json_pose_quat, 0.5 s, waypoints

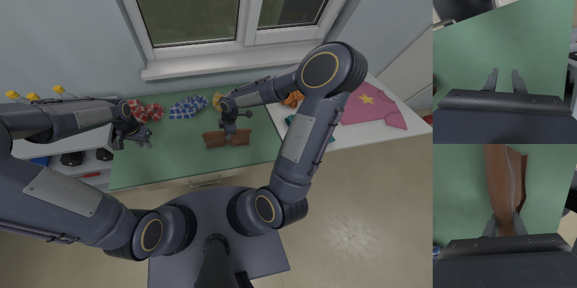R 430 -139 814, -1 0 -100, -100 0 1, 32. L 401 243 872, 0 0 -100, 34 94 0, 30. Base. Head -10 60. Camera 37 -12 1432, 49 -9 -87, -18 -98 0
{"right": {"position": [0.430, -0.139, 0.814], "rotation": [0.004, 0.707, -0.707, -0.002], "gripper": 0.032}, "left": {"position": [0.401, 0.243, 0.872], "rotation": [0.001, -0.175, -0.985, 0.001], "gripper": 0.030}, "base": [0.000, 0.000, 0.000], "head": [-0.178, 1.051]}

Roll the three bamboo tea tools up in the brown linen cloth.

{"right": {"position": [0.434, -0.197, 0.822], "rotation": [0.003, 0.706, -0.708, -0.001], "gripper": 0.029}, "left": {"position": [0.402, 0.244, 0.872], "rotation": [0.001, -0.168, -0.986, 0.000]}}
